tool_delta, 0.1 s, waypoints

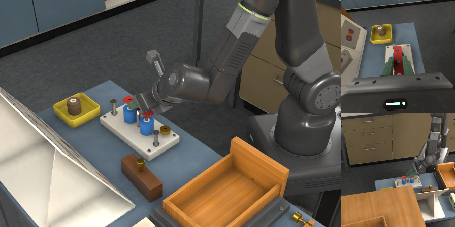R -75 687 915, -52 66 55, 73 0 69, 23. Camera 1641, 1 62 78, 100 -1 0

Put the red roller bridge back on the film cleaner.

R495500505501500499490
